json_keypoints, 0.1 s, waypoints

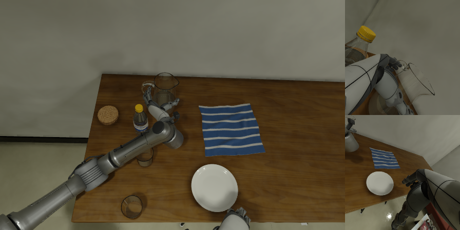R 616 -188 273, 0 0 -100, 100 0 0, 104, tips 9 -10 133, 25 112 135, 7 113 135, -11 113 131. L 889 323 165, 89 42 -19, 43 -90 0, 104, tips 8 17 129, 25 -119 131, 7 -120 132, -11 -120 128. Camera 450 -99 977, 41 33 -85, 70 -71 6
{"right": {"points": [616.3, -187.9, 392.7, 554.1, -187.9, 272.9, 677.8, -187.8, 272.6], "thumb": [8.8, -9.9, 133.1], "index": [24.9, 112.2, 134.9], "middle": [6.5, 112.7, 135.3], "ring": [-11.4, 113.1, 131.4]}, "left": {"points": [782.7, 272.7, 188.2, 915.7, 267.6, 165.6, 862.4, 379.2, 165.2], "thumb": [8.0, 17.2, 128.9], "index": [24.9, -119.0, 130.9], "middle": [6.5, -119.5, 131.6], "ring": [-11.4, -120.2, 127.7]}}

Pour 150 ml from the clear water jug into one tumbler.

{"right": {"points": [616.5, -188.3, 392.3, 554.4, -188.3, 272.4, 678.1, -188.3, 272.2]}, "left": {"points": [791.1, 284.0, 166.4, 924.3, 280.0, 144.4, 870.1, 391.2, 144.1], "thumb": [7.9, 18.1, 128.5], "index": [24.9, -118.9, 131.0], "middle": [6.5, -120.0, 131.5], "ring": [-11.4, -120.9, 126.9]}}
